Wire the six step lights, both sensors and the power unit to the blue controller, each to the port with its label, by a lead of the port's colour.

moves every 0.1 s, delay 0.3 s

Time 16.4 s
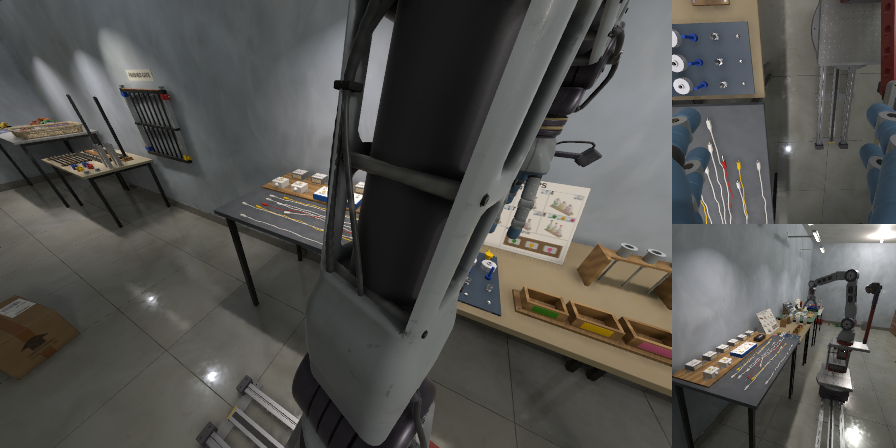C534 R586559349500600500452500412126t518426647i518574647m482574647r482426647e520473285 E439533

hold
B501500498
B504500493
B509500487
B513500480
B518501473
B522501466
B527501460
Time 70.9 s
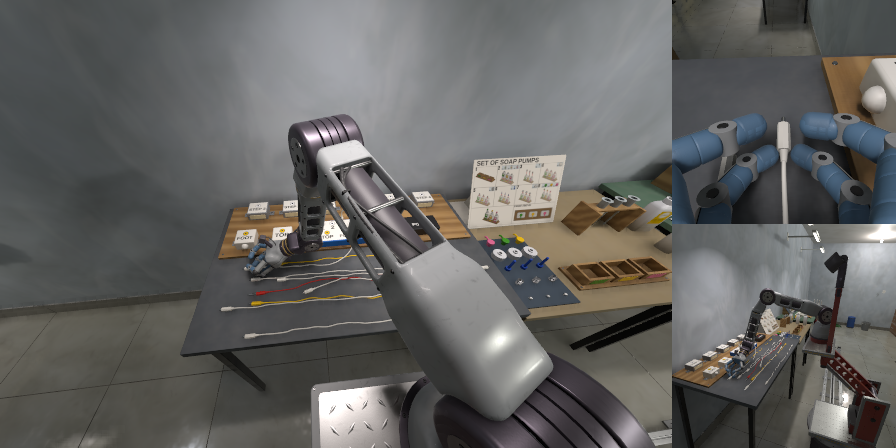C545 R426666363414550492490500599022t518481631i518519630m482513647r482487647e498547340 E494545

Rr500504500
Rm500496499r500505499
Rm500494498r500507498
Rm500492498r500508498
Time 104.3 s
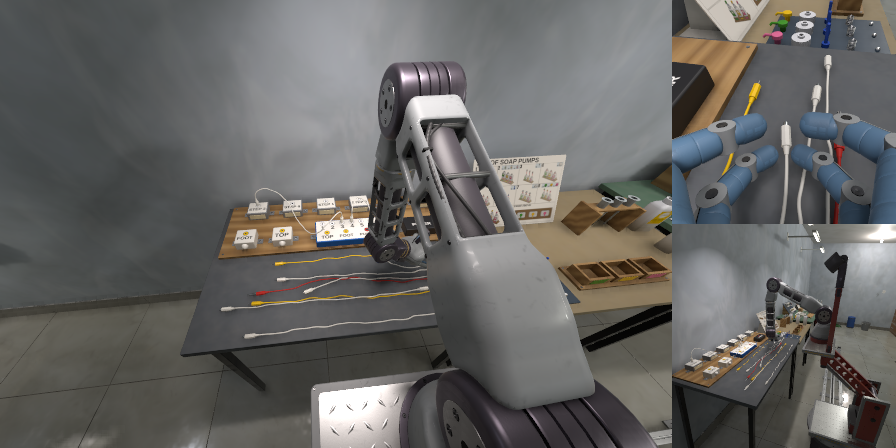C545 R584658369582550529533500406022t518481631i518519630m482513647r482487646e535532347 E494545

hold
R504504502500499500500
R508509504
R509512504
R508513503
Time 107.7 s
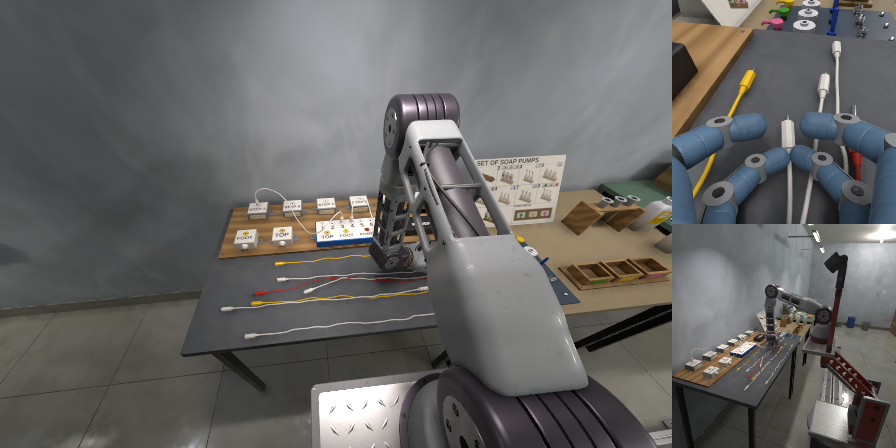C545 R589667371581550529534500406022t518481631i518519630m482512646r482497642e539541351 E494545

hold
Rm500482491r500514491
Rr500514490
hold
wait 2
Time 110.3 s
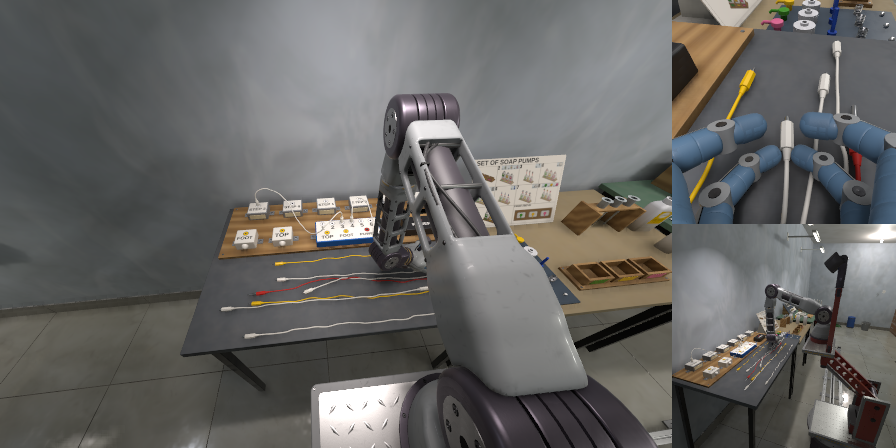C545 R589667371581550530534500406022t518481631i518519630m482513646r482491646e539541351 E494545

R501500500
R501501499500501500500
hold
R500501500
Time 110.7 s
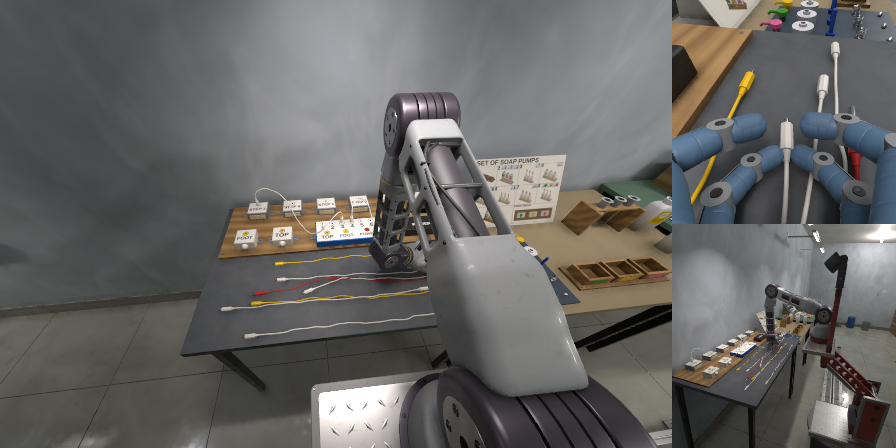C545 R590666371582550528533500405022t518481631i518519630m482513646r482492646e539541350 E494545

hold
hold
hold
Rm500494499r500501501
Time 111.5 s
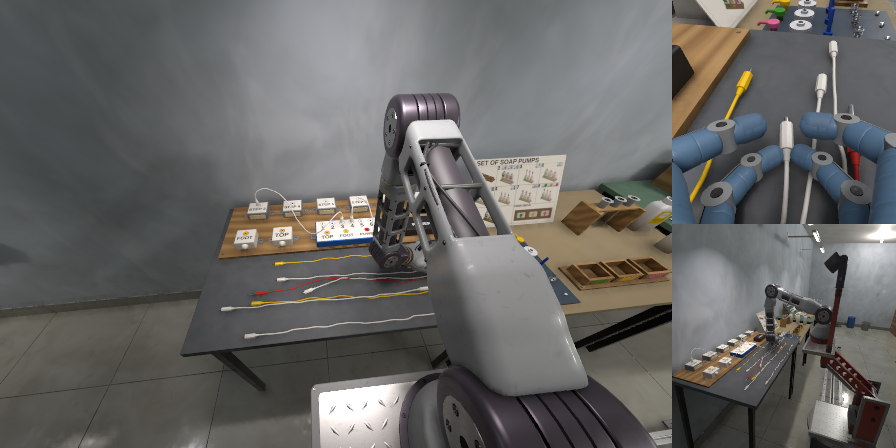C545 R590667370582550528532500405022t518481631i518519630m482511647r482491647e539541351 E494545

Rm500489496r500507498
Rm500490494r500510496
Rm500494495r500513495
Rm500498496r500515493
hold
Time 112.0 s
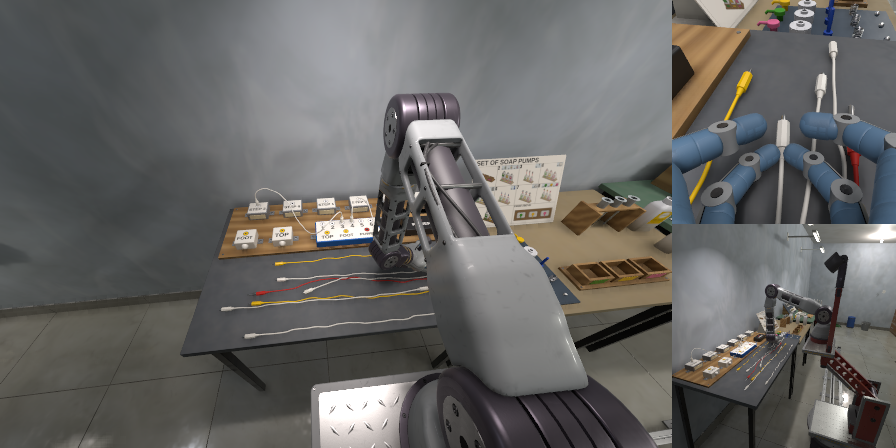C545 R590667370582550528532500405022t518481631i518519630m482507648r482489648e539541350 E494545

R500500500
hold
hold
Rm500491496r500508494
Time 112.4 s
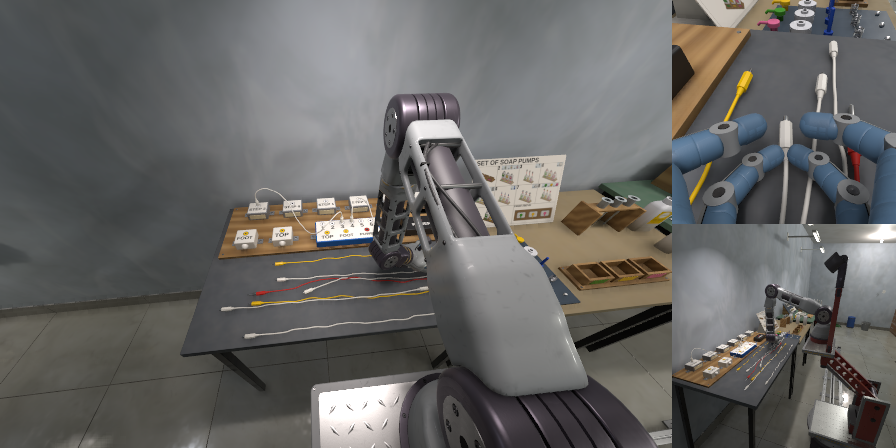C545 R590667370582550528532500405022t518481631i518519630m482511647r482493646e539541351 E494545

Rm500483491r500513492
hold
Rm500485492r500513493
Rm500486493
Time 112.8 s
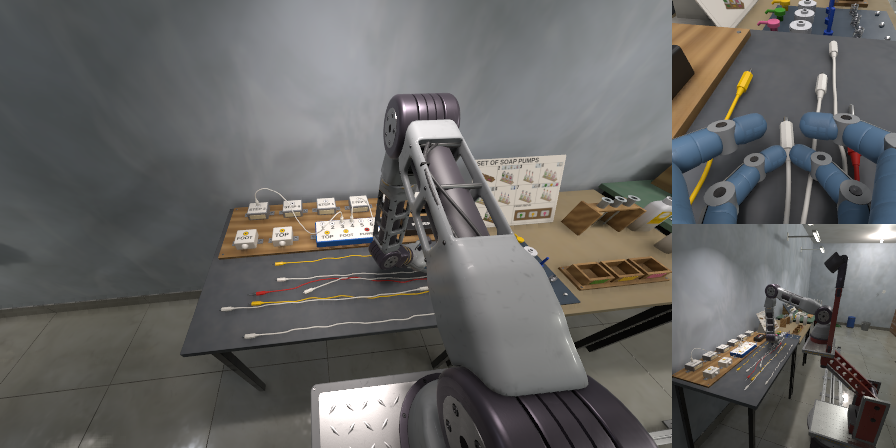C545 R590667370582550528532500405022t518481631i518519630m482511646r482494645e539541350 E494545

hold
hold
hold
hold
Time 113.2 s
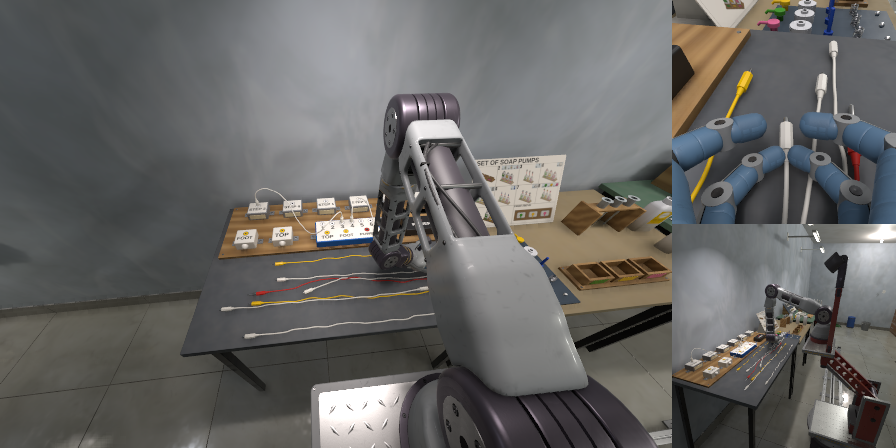C545 R590667370582550528532500405022t518481631i518519630m482510645r482493645e539541350 E494545

Rm500506500r500492500
Rm500509499r500489499
Rm500511499
Rm500505501r500494501
Rm500498502r500501502
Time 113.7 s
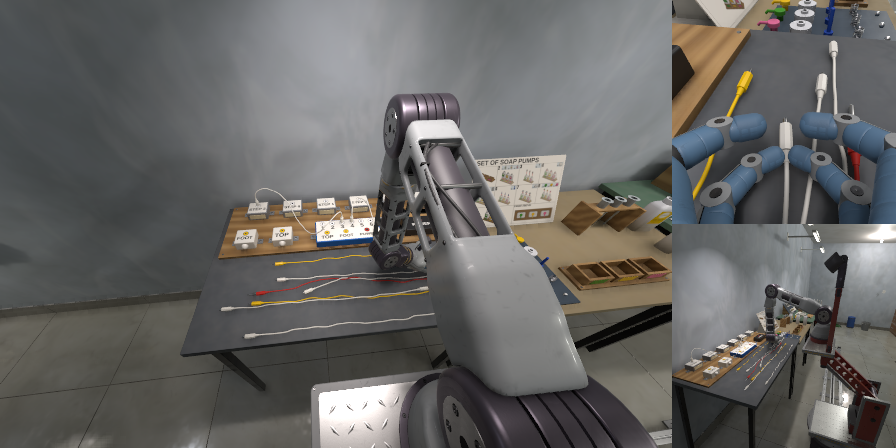C545 R590667370582550528532500405022t518481631i518519630m482513645r482489644e539541350 E494545

Rm500494502r500503502
hold
Rr500503501
hold
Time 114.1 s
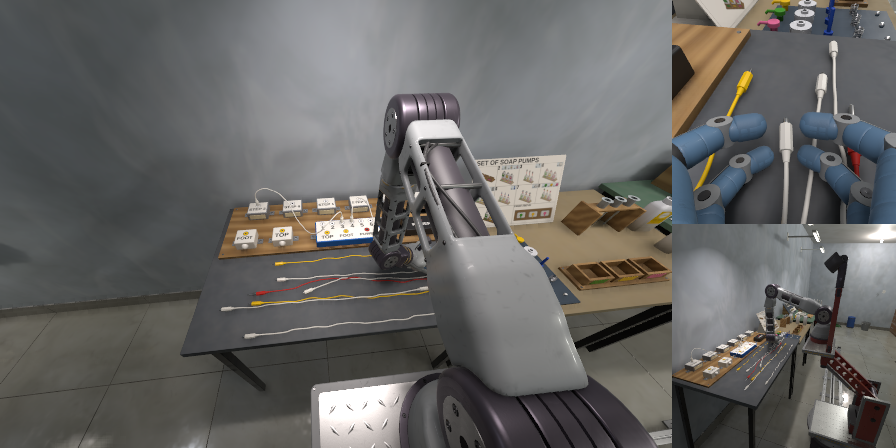C545 R590667370582550528532500405022t518481631i518519630m482517646r482485646e539541350 E494545

hold
Rm500499500
hold
hold
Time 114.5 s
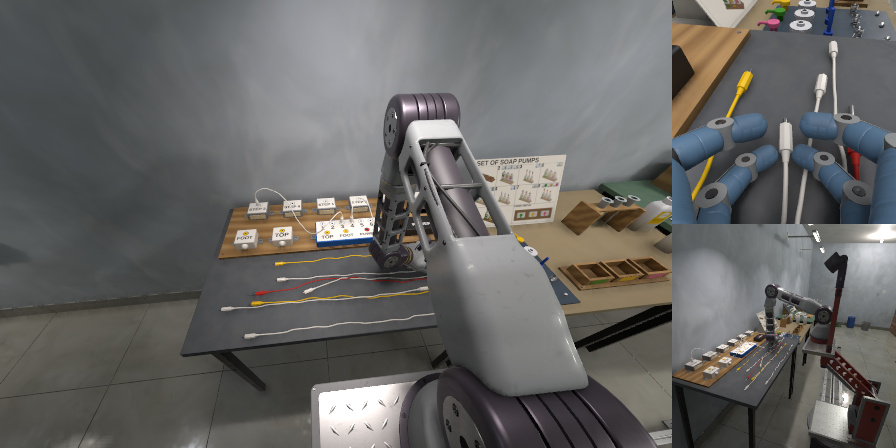C545 R590667370582550528532500405022t518481631i518519630m482514647r482487647e539541350 E494545

R500501500
hold
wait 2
Rm500494500r500505500
hold
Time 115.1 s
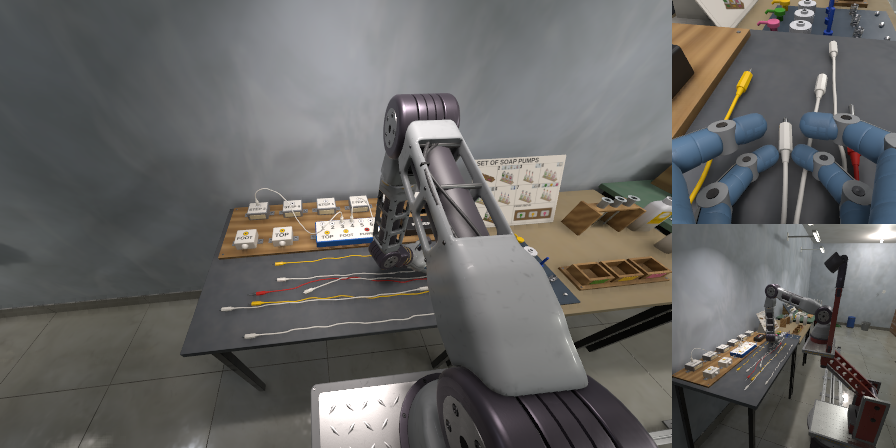C545 R590667370582550528532500405022t518481631i518519630m482514647r482487647e539541351 E494545

Rr500504500
Rm500493499r500504499
Rm500491498r500506499
Rm500489497r500507498
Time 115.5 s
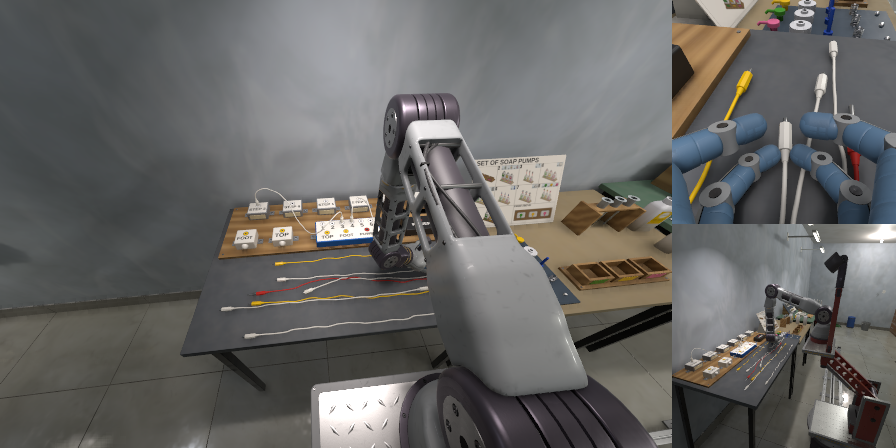C545 R590667370582550528532500405022t518481631i518519630m482511647r482490647e539541351 E494545

Rm500487495r500508497
Rm500487494r500509496
Rm500486492r500510495
Rm500487493r500511494
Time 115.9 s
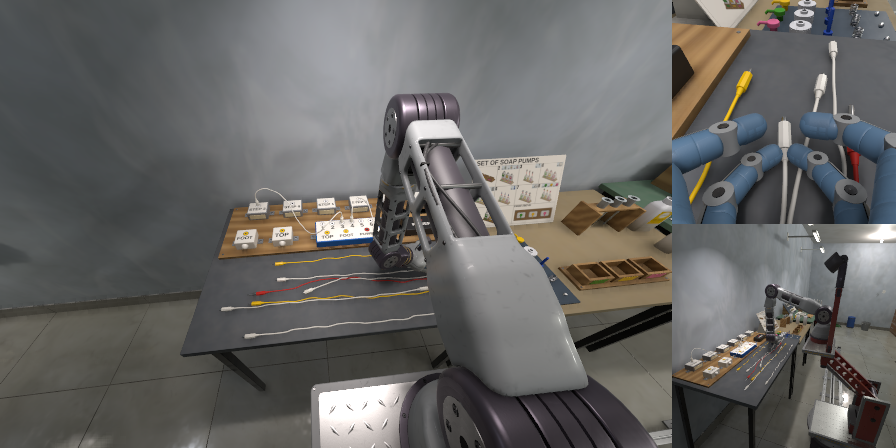C545 R590667370582550528532500405022t518481631i518519630m482509648r482491648e539541351 E494545

Rm500488493r500511493
Rm500488493r500513493
Rm500487492r500514492
Rm500484491r500519490
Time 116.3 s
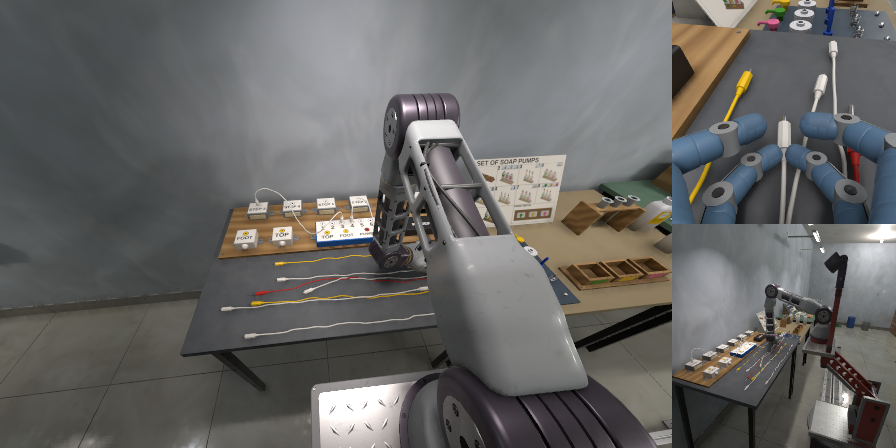C545 R590667370582550528532500405022t518481631i518519630m482508647r482491647e539541351 E494545

Rr500520489
hold
Rr500519490
hold
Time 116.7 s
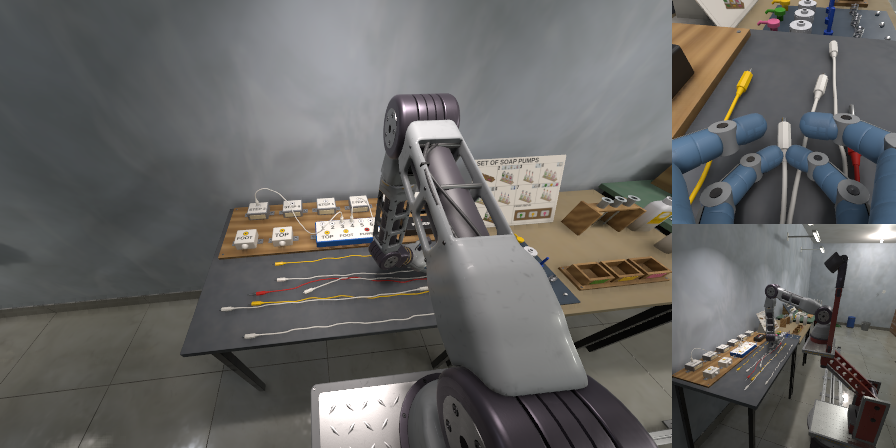C545 R590667370582550528532500405022t518481631i518519630m482509645r482492645e539541351 E494545

hold
hold
hold
hold
R500495500
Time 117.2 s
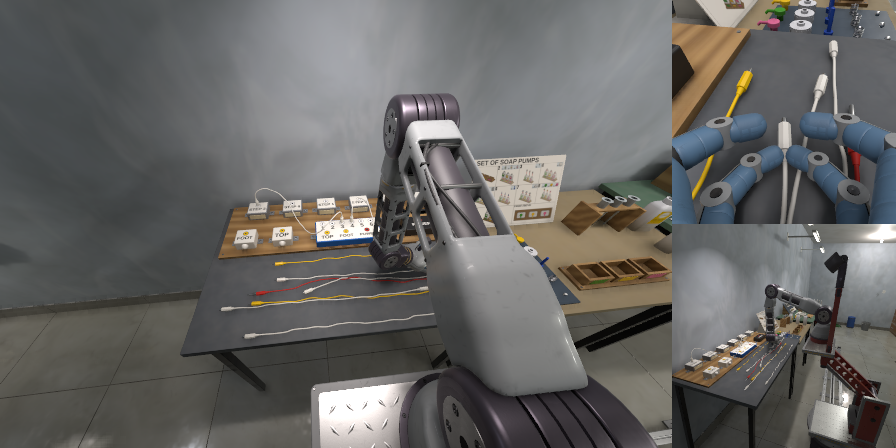C545 R590667370582550528532500405022t518481631i518519630m482509645r482492645e539541351 E494545

R500488500
R500479500
R500475500
R500477500
R500484500
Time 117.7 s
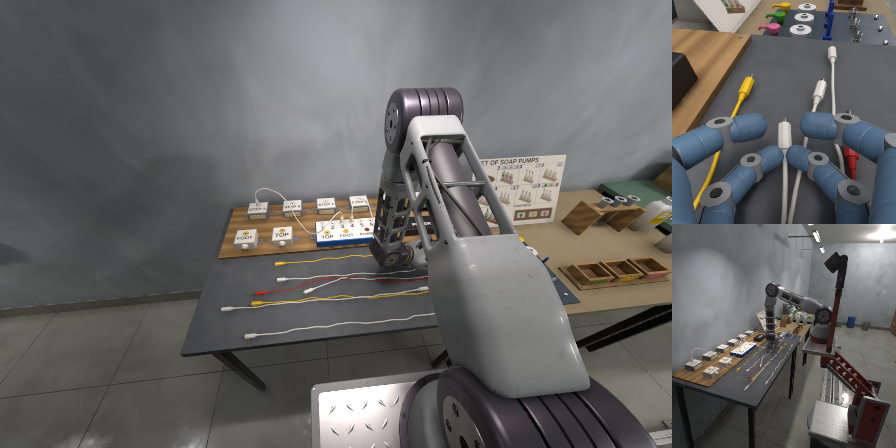C545 R590662370582550528532500405022t518481631i518519630m482509645r482492645e540536349 E494545

R500492500
hold
hold
R504492506503503500500
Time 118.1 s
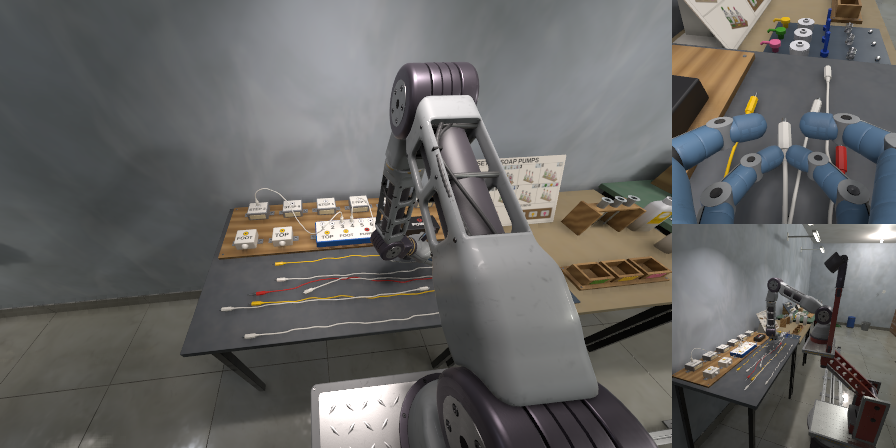C545 R590655370582550528532500405022t518481631i518519630m482509645r482492645e540529346 E494545

R508483514506506501500
R512473522508510502500
R515466527510513503500
R516461529511513504500
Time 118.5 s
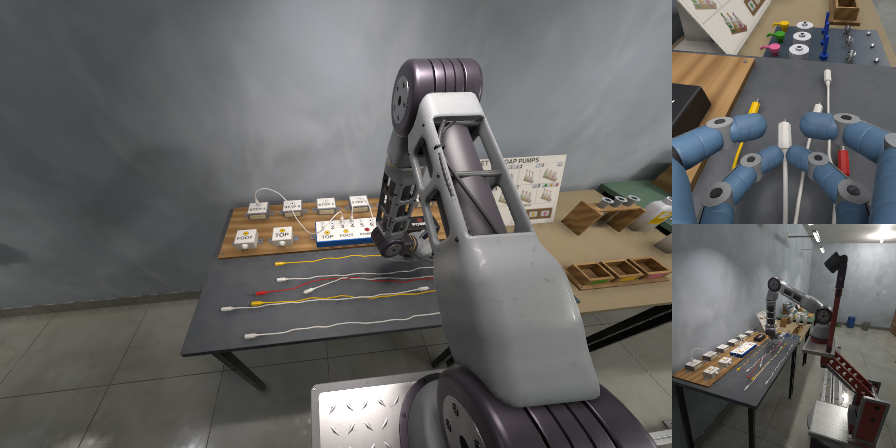C545 R591651373583549526528504404022t518481631i518519630m482509645r482492645e541526345 E494545

R517460528512513504500
R517460527512513504500
R517460527512513505500
R516459526512512506500
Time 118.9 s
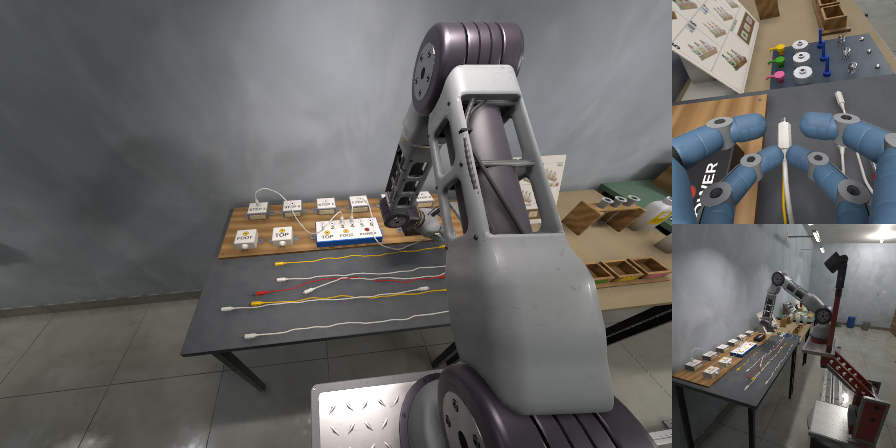C545 R598635385584551518508521403022t518481631i518519630m482509645r482492645e547516339 E494545

R516459525512512507500
R515460525512511508500
R514460525513510508500
R514461525513510509500
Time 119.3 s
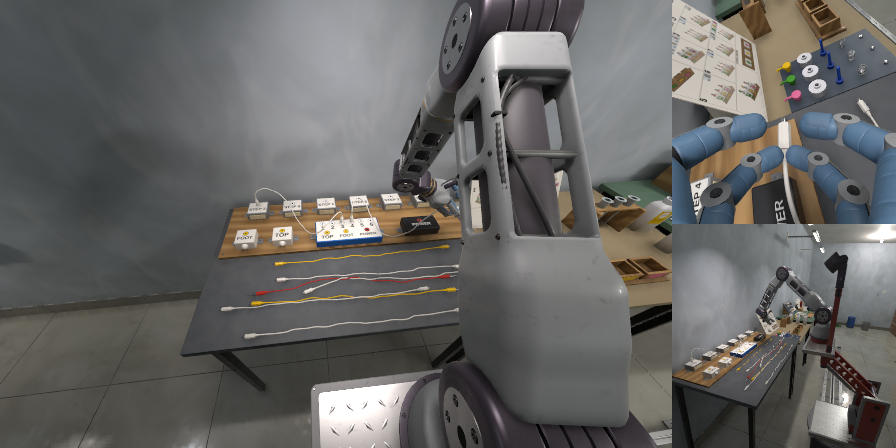C545 R605617396582556511487538408022t518481631i518519630m482509645r482492645e552507332 E494545

R514462526513509510500
R513464528513508510500
R513466529513507510500
R513471531513506511500
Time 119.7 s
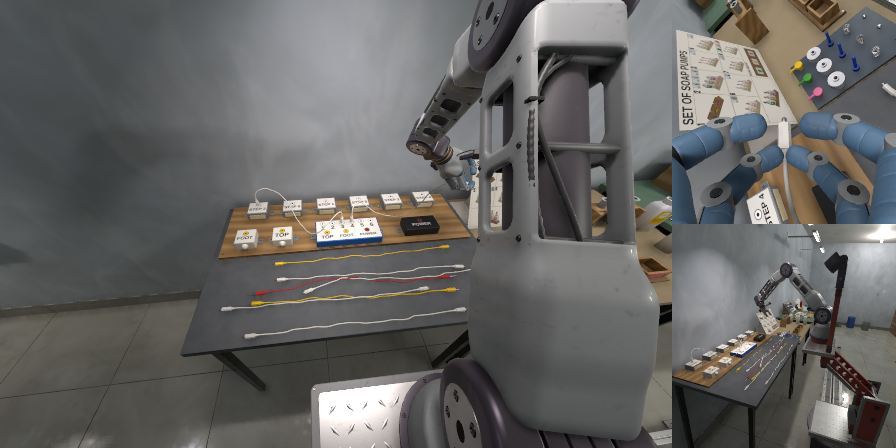C545 R611601407575565511468551420022t518481631i518519630m482509645r482492645e557501327 E494545

R512475534513506512500
R511482536512505512500
R510488536512504513500
R507496534512503514500
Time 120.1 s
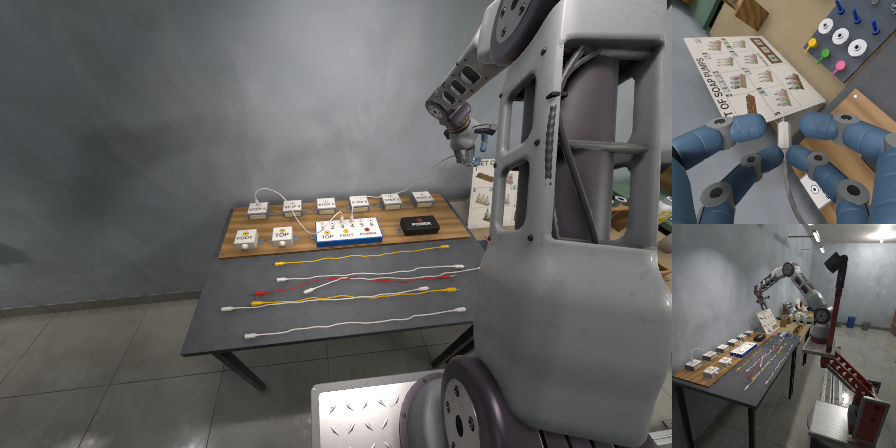C545 R616588421565574517451558435022t518481631i518519630m482509645r482492645e562501326 E494545

R505504531511502515500
R500516526508501516500
R497525522506500517500
R492534517505500518500
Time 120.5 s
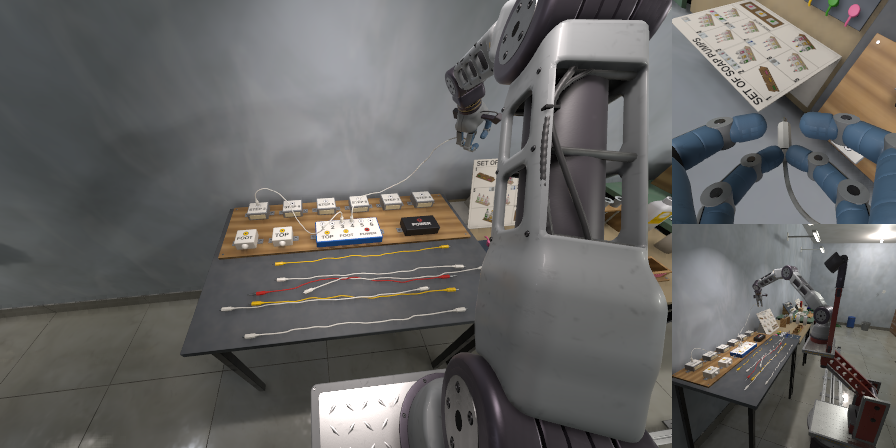C545 R618586437549583527435556448022t518481631i518519630m482509645r482492645e568508331 E494545

R490541512504500518500
R487546508503500518500
R486549507503501518500
R486547506503502518500
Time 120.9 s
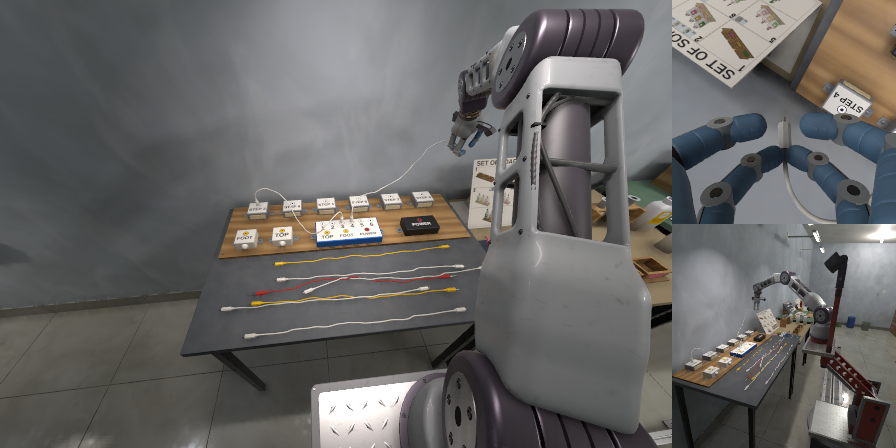C545 R615600445526591533422540452022t518481631i518519630m482509645r482492645e574518336 E494545

R487546507504503518500
R489544507505503518500
R491543508506504517500
R493543509506505516500
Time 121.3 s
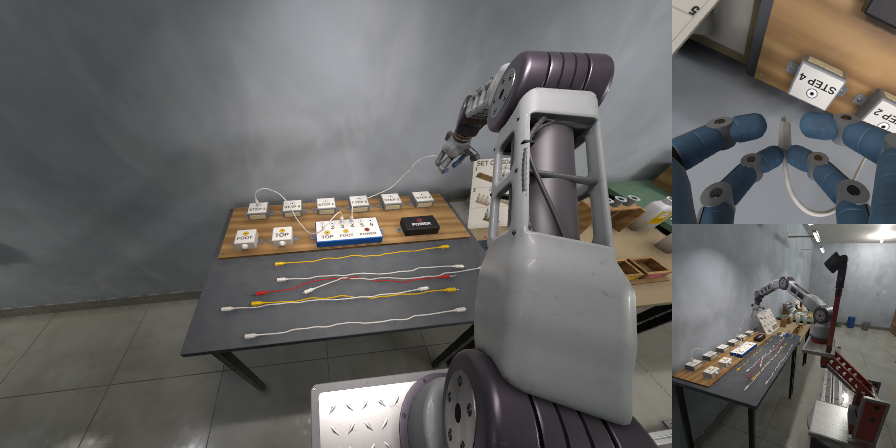C545 R608621448503593537413520456022t518481631i518519630m482509645r482492645e579529341 E494545

R495542509506505513500
R497536507504504508500
R497526505502502504500
R498514504
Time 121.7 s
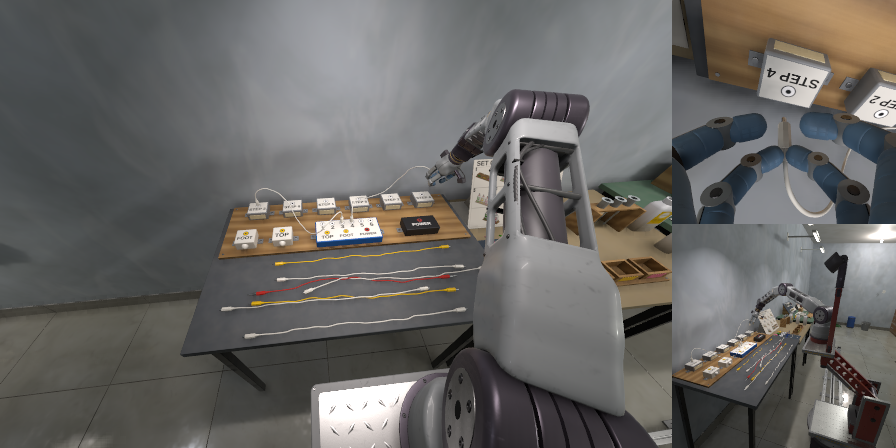C545 R604639452485588545407503463022t518481631i518519630m482509645r482492645e585542344 E494545

hold
hold
hold
R499504501501500501500
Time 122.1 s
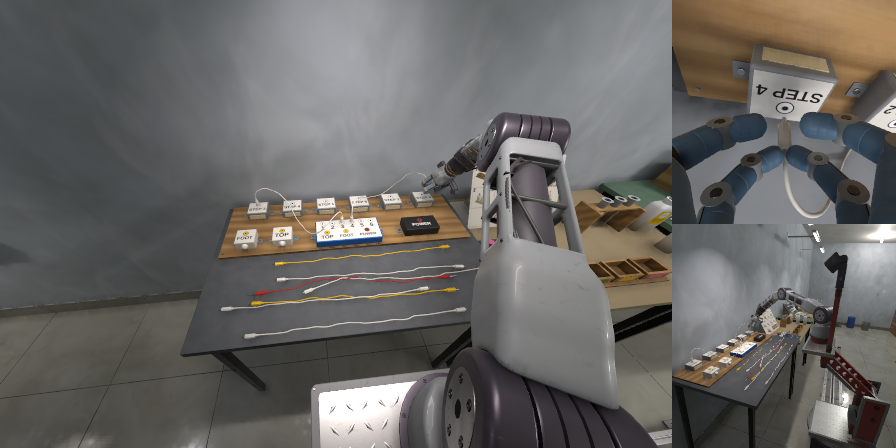C545 R604646453482587546407500464022t518481631i518519630m482509645r482492645e586548346 E494545

R498508502
R499509502501500501500
R499508502
R500507501
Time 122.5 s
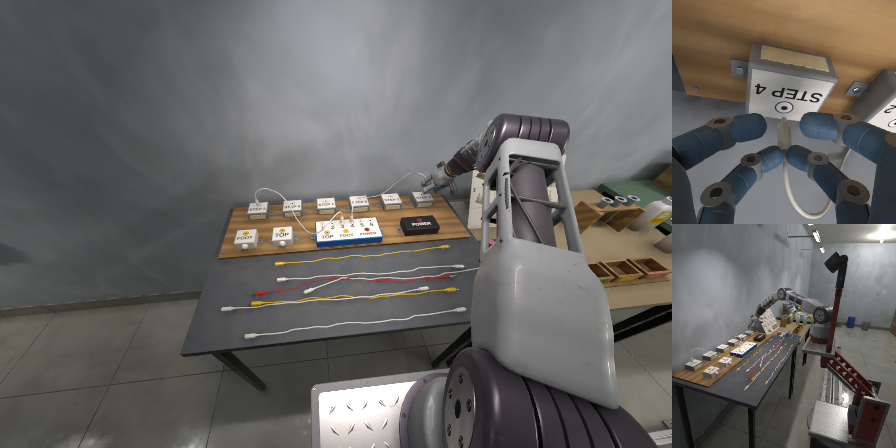C545 R603648454482586547407500465022t518481631i518519630m482509645r482492645e586549346 E494545

R500505500
R500505500
R500507500
R499509499
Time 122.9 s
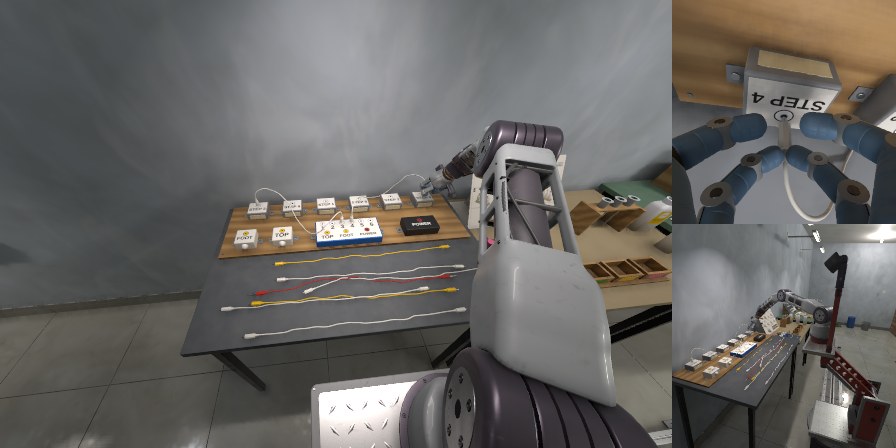C545 R603651454481586548407499464022t518481631i518519630m482509645r482492645e586552347 E494545

R500510499
R500512499
R499514499
R499516499
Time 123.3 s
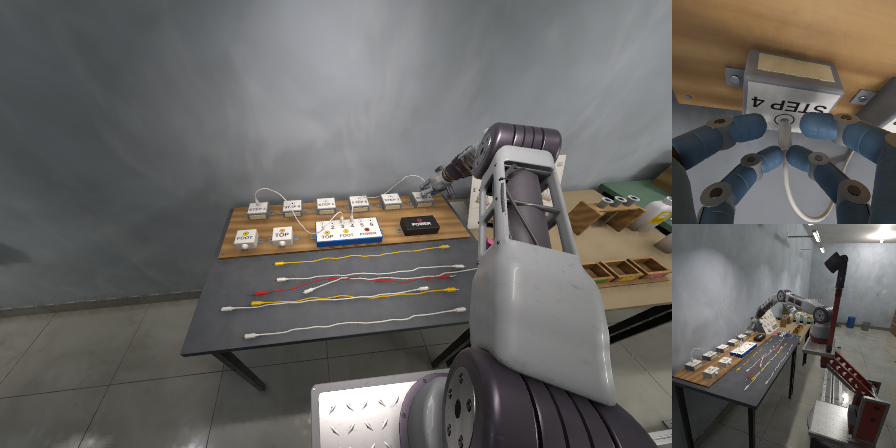C545 R603652455481585549407500464022t518481631i518519630m482509645r482492645e586553347 E494545

R499514499
R499515499
R498513499
R498505499
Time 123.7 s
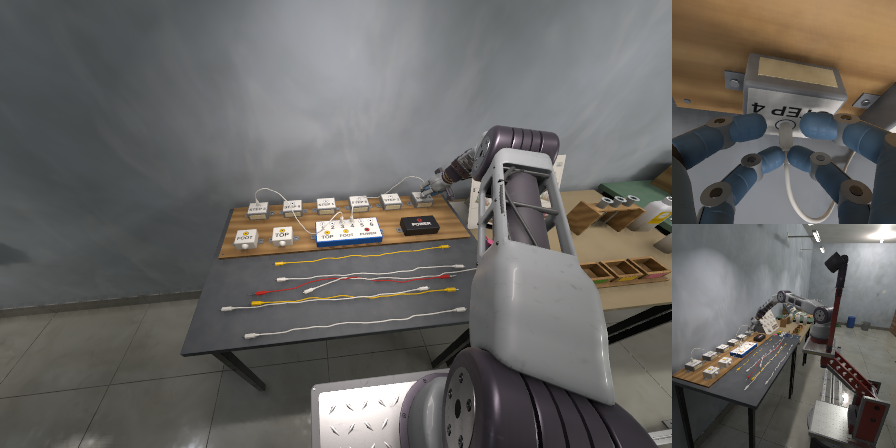C545 R603654455481585549407500464022t518481631i518519630m482510644r482493644e587554347 E494545

R498498499
R499497499
hold
Rr500519490
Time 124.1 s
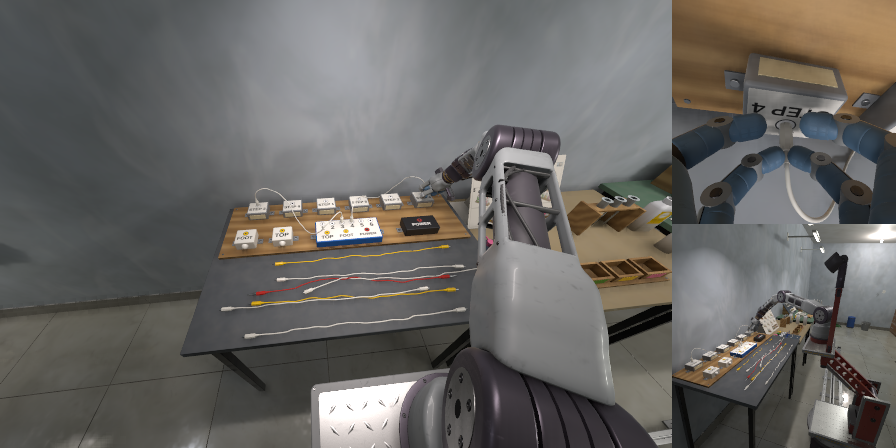C545 R603653454481585548407499464022t518481631i518519630m482510645r482492645e586553347 E494545

R499498500
Rm500503499r500498499
Rm500511499r500490499
Rm500510498
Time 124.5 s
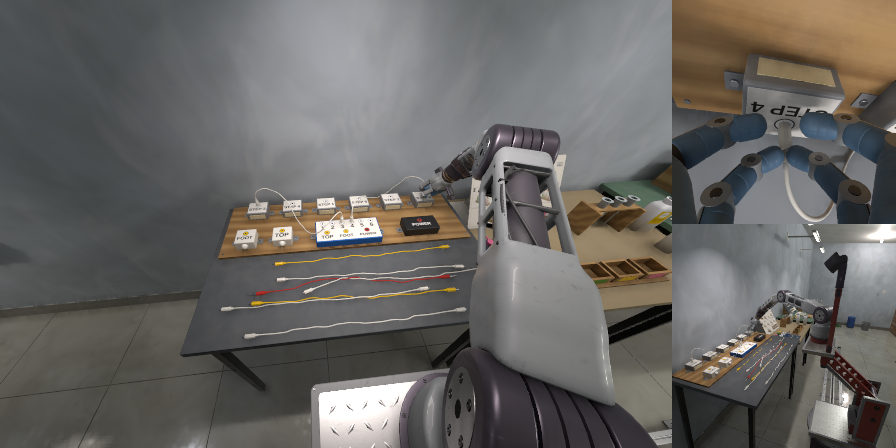C545 R603653454481586548407499465022t518481631i518519630m482509645r482492645e586553347 E494545

Rm500509500r500489500
Rm500500502r500499502
Rm500496503r500503502
Rm500494502r500505502
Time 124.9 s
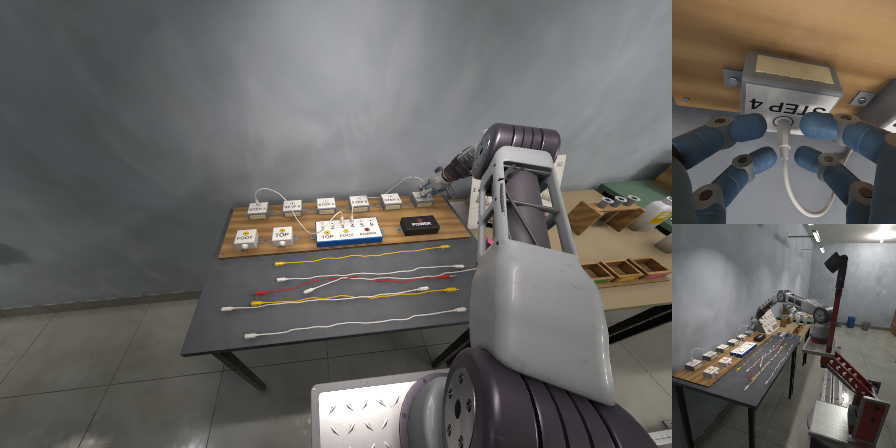C545 R603653454481586548407499464022t518481631i518519630m482518644r482483644e586553347 E494545

Rr500504501
hold
hold
hold
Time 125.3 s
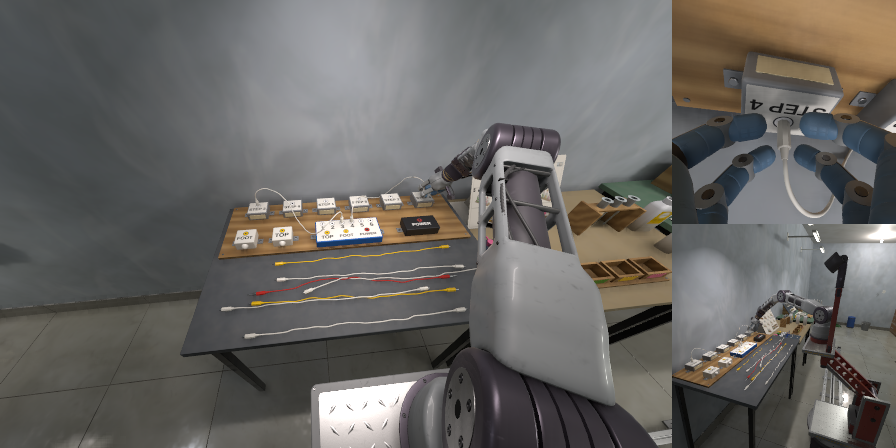C545 R603653454481586548407499464022t518481631i518519630m482514646r482486647e586553347 E494545

hold
hold
R502491495
R505481491
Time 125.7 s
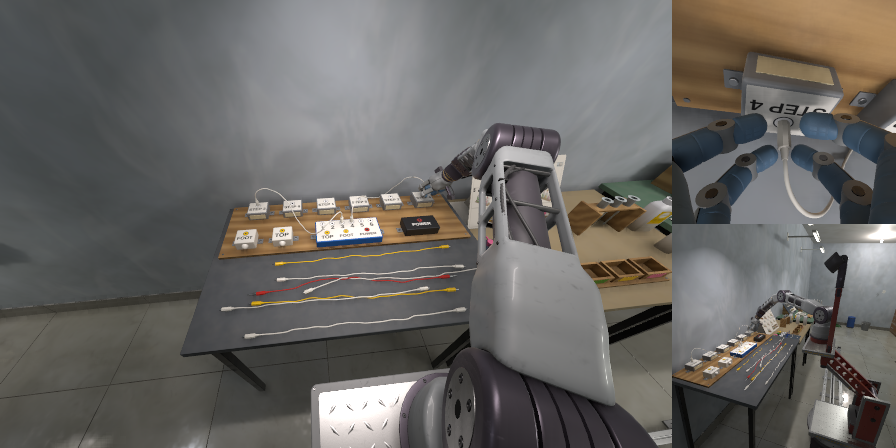C545 R603653454481586548407499464022t518481631i518519630m482513646r482487647e586553347 E494545

R506470488
R505466486
R504466488
R502473491498499499500
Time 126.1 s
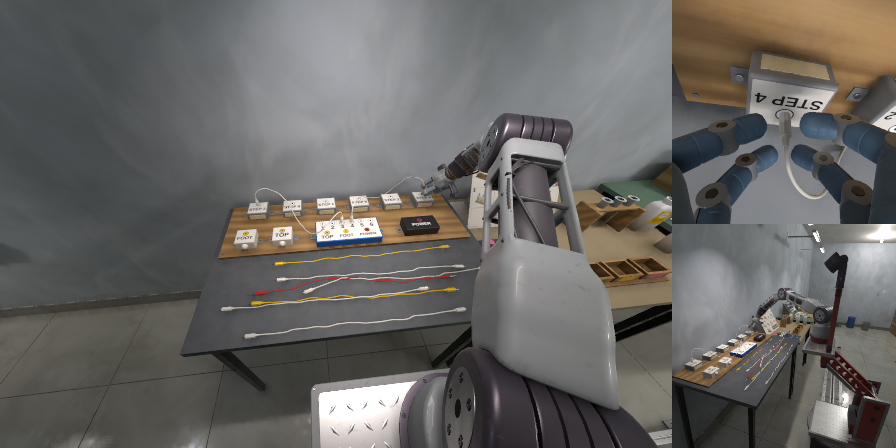C545 R604646451481586548407499464022t518481631i518519630m482513646r482487647e587545344 E494545

R498479487494496496500
R494483480491494493500
R494490478489493490500
R495497478488493489500
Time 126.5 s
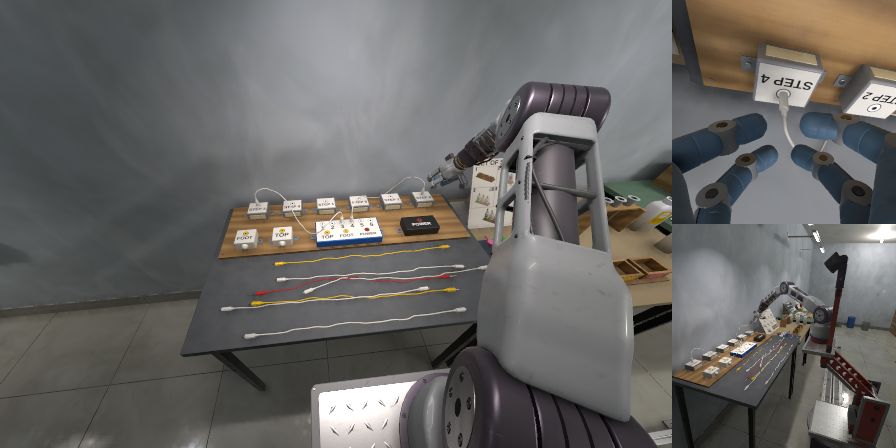C545 R605633446482588544407501462022t518481631i518519630m482513646r482487647e586533340 E494545

R497499478488494488500
R500497478488494487500
R503496479488494486500
R504497479489494485500
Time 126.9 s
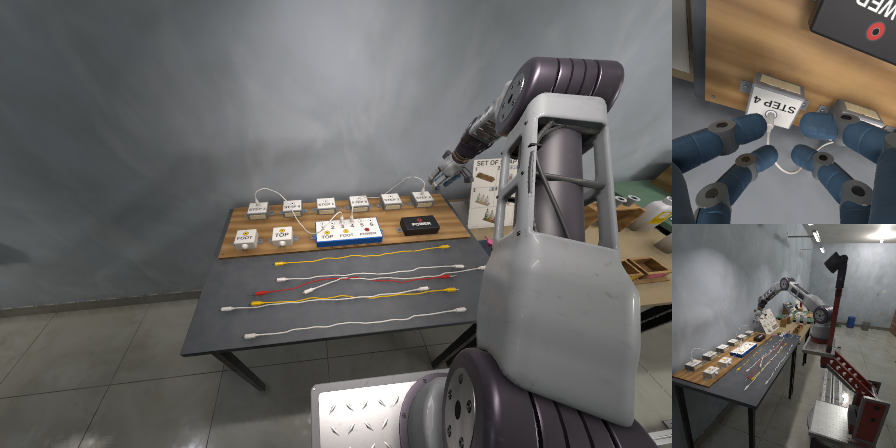C545 R604631435494596528412508453022t518481631i518519630m482513646r482487647e581526339 E494545

R505499478489495485500
R504501477489495486500
R504505476489495486500
R503506475489495486500
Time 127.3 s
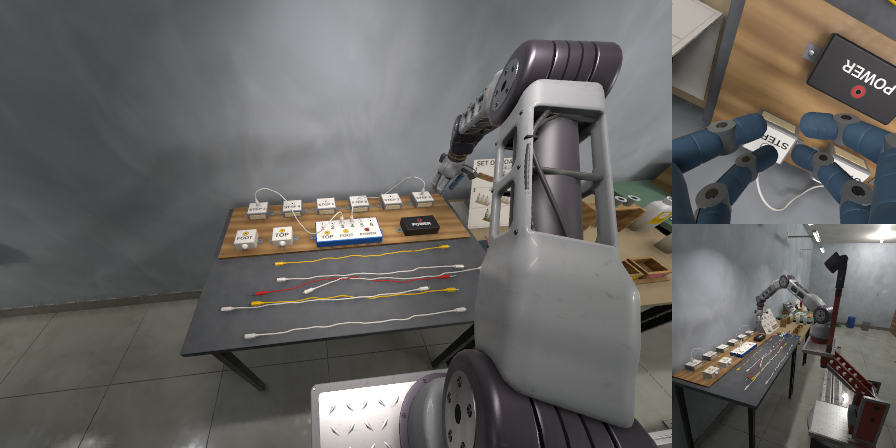C545 R606629425513598512420518443022t518481631i518519630m482513646r482487647e575522338 E494545

R502508475488495486500
R502509473488494486500
R501511472488493487500
R501512471489493487500
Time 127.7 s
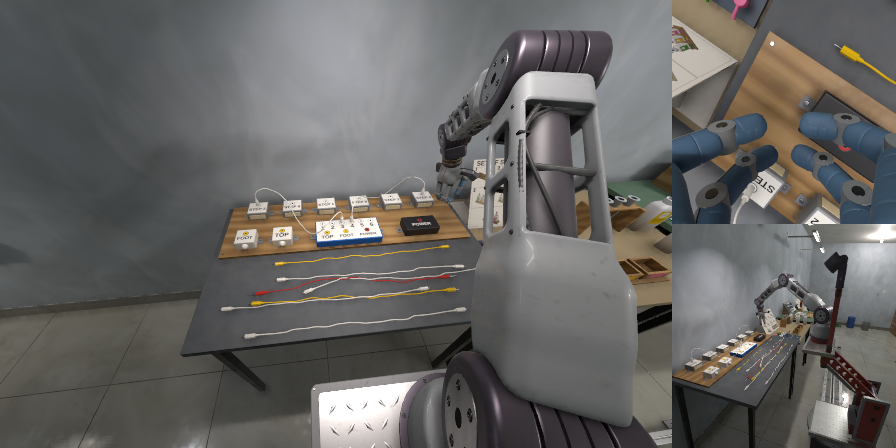C545 R608632414533594498429523434022t518481631i518519630m482513646r482487647e570520339 E494545

R500514471489493488500
R499515470488493488500
R498515469488492488500
R497515469488490489500
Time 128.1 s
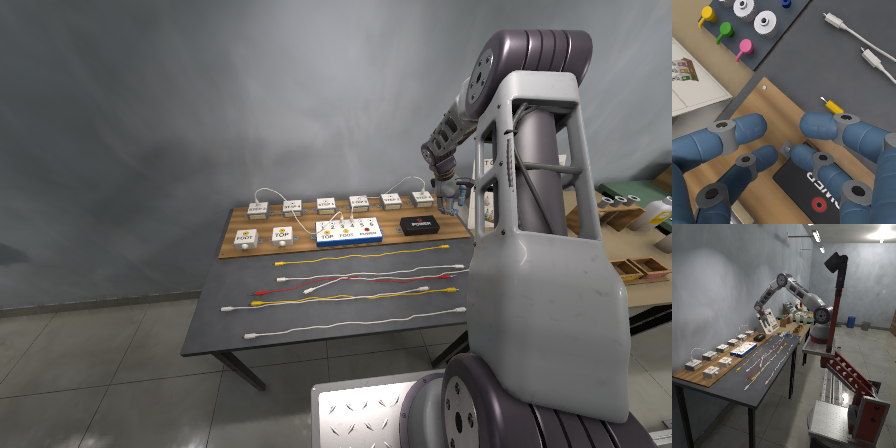C545 R609637401551585488441524423022t518481631i518519630m482513646r482487647e565520340 E494545

R497515469489490489500
R496516470489490490500
R496514470489489490500
R495512471490488491500
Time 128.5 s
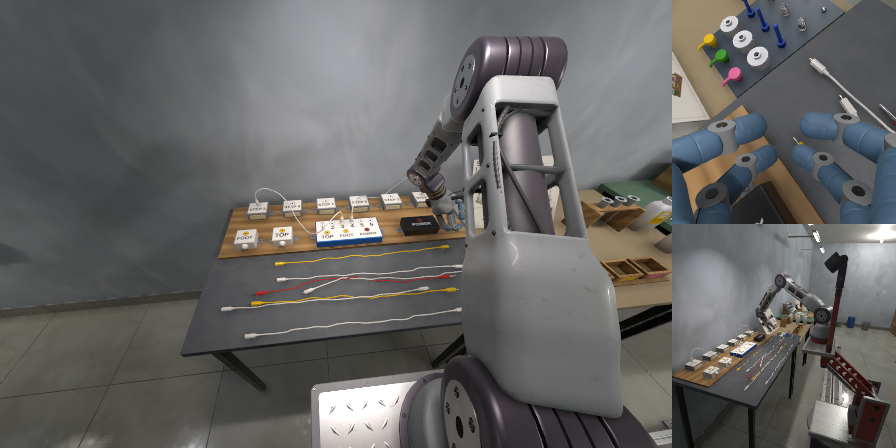C545 R609643387567572482457519412022t518481631i518519630m482513646r482487647e560523342 E494545

R494511473491487492500
R494511475491486492500
R493515477491486492500
R493519480492487493500
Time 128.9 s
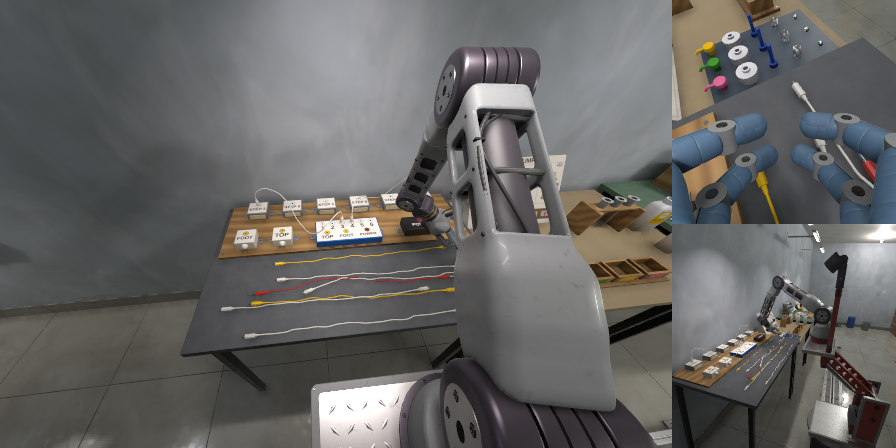C545 R607648375579560486476510404022t518481631i518519630m482513646r482487647e556525344 E494545

R495521486495491496500
R497521492498495499500
R499513497499498500500
hold
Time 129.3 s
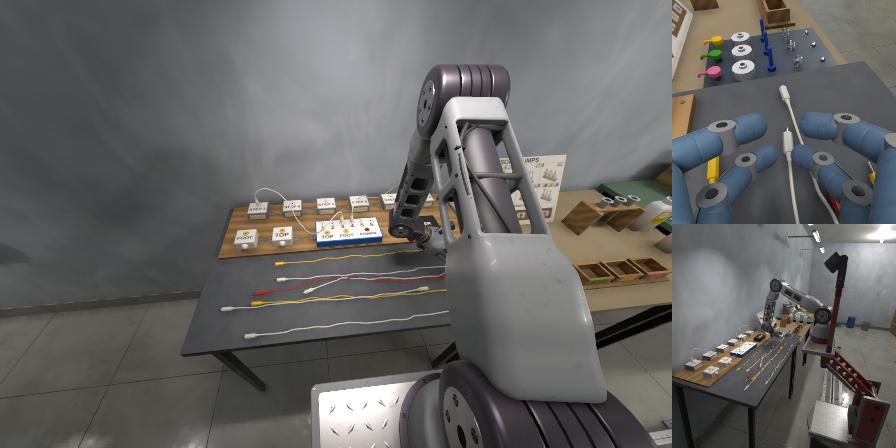C545 R605656367586550495494501400022t518481631i518519630m482513646r482487647e551532348 E494545

R500500501
hold
hold
hold
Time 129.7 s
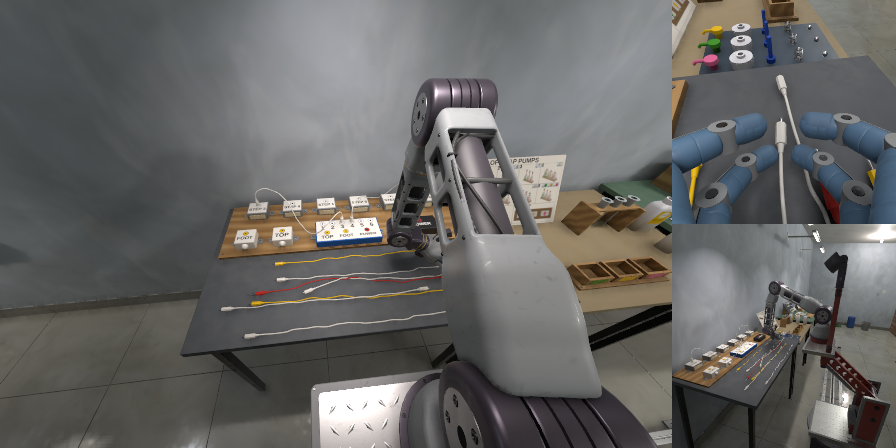C545 R605659366586550496496500400022t518481631i518519630m482513646r482487647e551535349 E494545

R505504501
R509509501500500499500
R510513501
R508513501
R506512501
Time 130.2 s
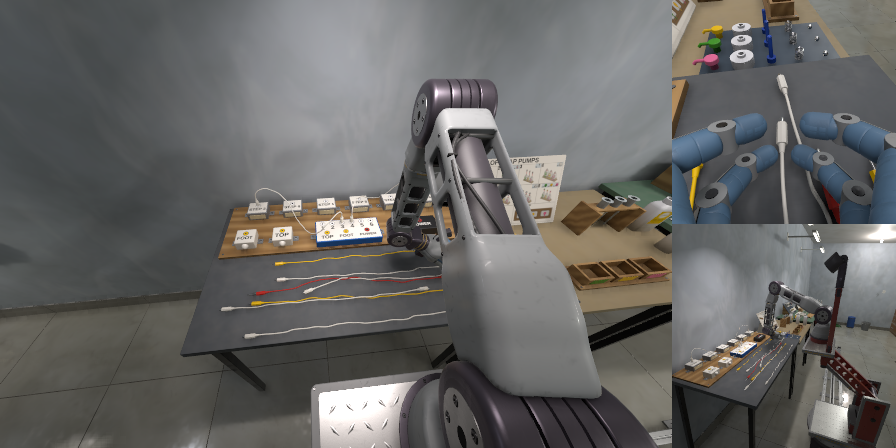C545 R606660366586550496496500400022t518481631i518519630m482513646r482487647e552537349 E494545

R503510500
R503506500
R503502500
hold
